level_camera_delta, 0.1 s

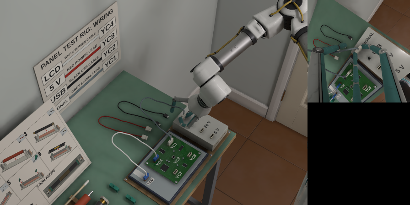R 115 1372 1033, -30 91 29, 78 41 -47, 45, tips 0 -51 199, 23 2 204, -6 -10 191. Base. Camera 1437, 0 78 63, 100 0 0

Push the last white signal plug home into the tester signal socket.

R502506505497501501485t500500500i470500493m523506494
